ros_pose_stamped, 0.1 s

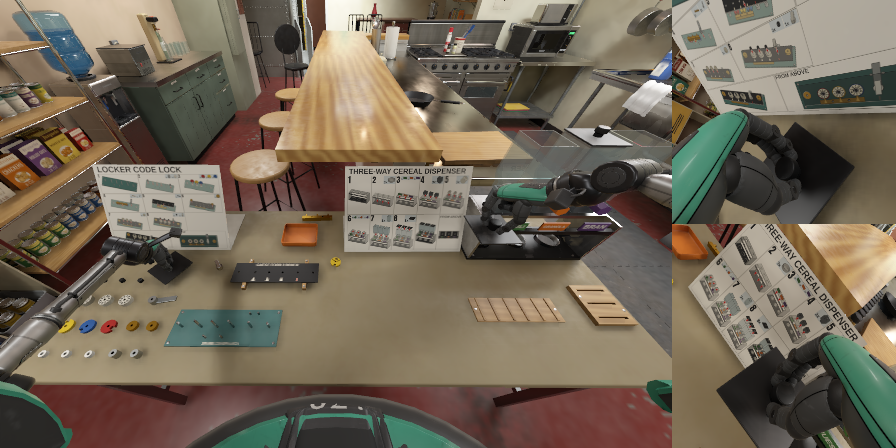R 466 -384 1069, -1 0 -100, 91 42 0, 18, tips 15 28 124, 24 60 125, 6 62 125, -10 43 56, -22 41 51. L 506 550 843, 0 0 -100, -78 -62 0, 18, tips 15 -28 124, 24 -61 126, 6 -61 125, -10 -40 58, -21 -41 53. Base. Head 0 45. Camera 87 0 1457, 70 0 -72, 0 -100 0
right_pose: {position: {x: 0.4662, y: -0.3840, z: 1.0686}, orientation: {x: -0.541, y: -0.841, z: 0.000, w: 0.004}}
right_gripper: {position: 0.0176}
right_thumb: {thumb_x: 0.0152, thumb_y: 0.0283, thumb_z: 0.1242}
right_index: {index_x: 0.0237, index_y: 0.0601, index_z: 0.1252}
right_middle: {middle_x: 0.0064, middle_y: 0.0618, middle_z: 0.1253}
right_ring: {ring_x: -0.0099, ring_y: 0.0433, ring_z: 0.0562}
right_little: {little_x: -0.0221, little_y: 0.0414, little_z: 0.0509}
left_pose: {position: {x: 0.5058, y: 0.5498, z: 0.8434}, orientation: {x: -0.901, y: 0.434, z: -0.001, w: 0.002}}
left_gripper: {position: 0.0176}
left_thumb: {thumb_x: 0.0148, thumb_y: -0.0284, thumb_z: 0.1245}
left_index: {index_x: 0.0244, index_y: -0.0611, index_z: 0.1261}
left_middle: {middle_x: 0.0062, middle_y: -0.0608, middle_z: 0.1252}
left_ring: {ring_x: -0.0095, ring_y: -0.0402, ring_z: 0.0578}
left_little: {little_x: -0.0215, little_y: -0.0407, little_z: 0.0525}
base: {forward: 0.0000, left: 0.0000, turn_left: 0.000}
head: {pan: -0.001, tilt: 0.784}

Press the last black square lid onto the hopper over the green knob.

right_pose: {position: {x: 0.4658, y: -0.3841, z: 1.0690}, orientation: {x: -0.541, y: -0.841, z: 0.000, w: 0.003}}
right_gripper: {position: 0.0027}
right_thumb: {thumb_x: 0.0164, thumb_y: 0.0402, thumb_z: 0.1212}
right_index: {index_x: 0.0228, index_y: 0.0549, index_z: 0.1232}
right_middle: {middle_x: 0.0060, middle_y: 0.0550, middle_z: 0.1224}
right_ring: {ring_x: -0.0100, ring_y: 0.0434, ring_z: 0.0561}
right_little: {little_x: -0.0218, little_y: 0.0414, little_z: 0.0508}
left_pose: {position: {x: 0.5023, y: 0.5390, z: 0.8773}, orientation: {x: -0.884, y: 0.468, z: -0.001, w: 0.002}}
left_gripper: {position: 0.0031}
left_thumb: {thumb_x: 0.0166, thumb_y: -0.0404, thumb_z: 0.1215}
left_index: {index_x: 0.0231, index_y: -0.0543, index_z: 0.1241}
left_middle: {middle_x: 0.0059, middle_y: -0.0561, middle_z: 0.1232}
left_ring: {ring_x: -0.0095, ring_y: -0.0411, ring_z: 0.0562}
left_little: {little_x: -0.0214, little_y: -0.0416, little_z: 0.0508}
head: {pan: -0.002, tilt: 0.783}
